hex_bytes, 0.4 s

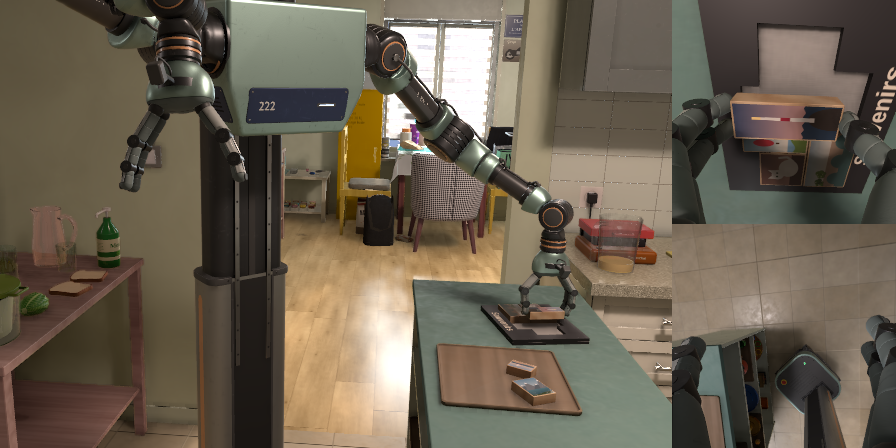R -195 146 877, 9 94 -32, -99 13 11, 126, tips 0 -75 146, 12 74 147, -12 74 147. L 529 566 1565, -1 100 0, -99 -1 -11, 83, tips 0 52 145, 12 -47 146, -12 -47 147. Base. Camera 619, 1 23 97, 100 -3 0

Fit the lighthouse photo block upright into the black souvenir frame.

80080080080080080000080080080080080080080080080081A81380F80080080075B800800800800800800800800800800800800
